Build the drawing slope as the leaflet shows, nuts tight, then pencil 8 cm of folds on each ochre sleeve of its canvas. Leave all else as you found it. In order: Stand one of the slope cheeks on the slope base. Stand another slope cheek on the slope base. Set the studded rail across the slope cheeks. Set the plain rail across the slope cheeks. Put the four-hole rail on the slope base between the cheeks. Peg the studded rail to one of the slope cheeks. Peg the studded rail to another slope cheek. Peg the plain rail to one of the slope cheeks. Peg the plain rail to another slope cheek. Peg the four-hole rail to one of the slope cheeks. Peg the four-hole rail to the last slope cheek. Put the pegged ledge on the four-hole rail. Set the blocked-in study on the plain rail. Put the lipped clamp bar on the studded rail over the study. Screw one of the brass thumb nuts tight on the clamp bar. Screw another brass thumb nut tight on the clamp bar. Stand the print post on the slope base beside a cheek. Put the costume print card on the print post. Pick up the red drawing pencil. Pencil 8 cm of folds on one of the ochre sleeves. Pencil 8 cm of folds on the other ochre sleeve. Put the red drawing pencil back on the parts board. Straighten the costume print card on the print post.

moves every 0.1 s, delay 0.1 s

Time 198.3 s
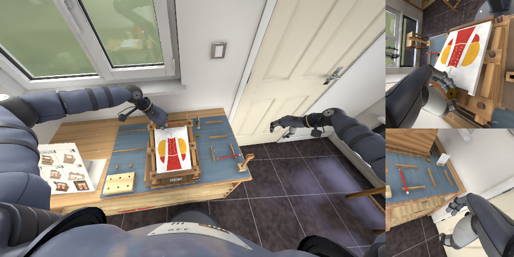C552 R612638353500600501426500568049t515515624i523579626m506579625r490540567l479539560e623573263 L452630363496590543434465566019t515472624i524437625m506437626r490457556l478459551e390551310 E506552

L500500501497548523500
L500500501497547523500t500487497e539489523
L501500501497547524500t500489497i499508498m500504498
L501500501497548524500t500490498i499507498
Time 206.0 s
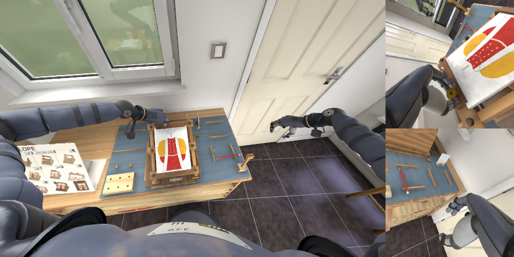C552 R612638353500600501426499568049t515515624i523579626m506579625r490540567l479539560e622573263 L452630363494590543400492503018t516470624i524436625m505436625r490457556l478459551e376555297 E506552

L500500500497542519500
L501500500497545521500e529494529
L501500501497546522500t499488497
L501500500497547523500
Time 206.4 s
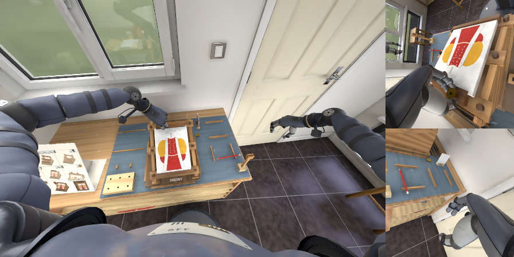C552 R612638353500600501426500568049t515515624i523579626m506579625r490540567l479539560e623573262 L452629362496590543428467561019t516470624i524436625m505436625r490457556l478459551e388553308 E506552

L501500500497547523500e538491527
L501500500496547523500m501505498
L500500500497547523500e538490521
L500500500497547523500
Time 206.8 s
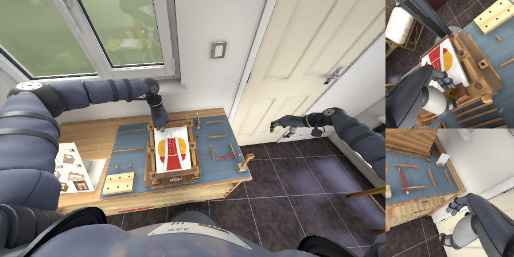C552 R612638353500600501426500568049t515515624i523579626m506579625r490540567l479539560e623573262 L452629362496591542498458591019t515471624i524437625m506436625r490457556l478459551e403549318 E506552

L501500500497547523500
L501500500497547523500e530491511
L500500500498547523500
L500500500498546523500t500489496i499506498
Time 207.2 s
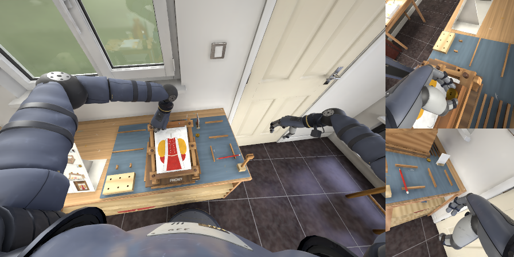C552 R612639353500600500426500568049t515515624i523579626m506579625r490540567l479539560e622574262 L452630363496591541569473567019t515471624i524437625m506435625r490457556l478459551e415545323 E506552

L501500500498532516500
L501500500499513507500
L500500500500503501500t501486496i498507498m500506498
Lt501482494i498509497m500508497
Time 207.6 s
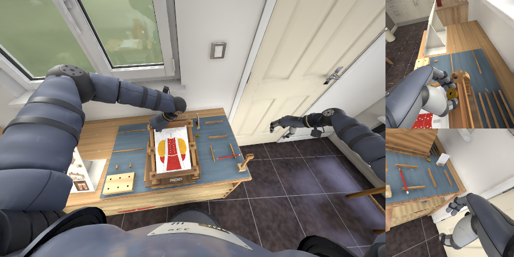C552 R612639353500600500426500568049t515515624i523579626m506579625r490540567l479539560e622574262 L452630363494591541593490535019t515471624i524437625m506435625r490457556l478459551e419544323 E506552

Lt501482495
L500499499t500492498i500504499m500503499
L500498499501498499500t500501500i500499500m500499500
L500498499501484493500t500502500i500498500m500498500e496501499
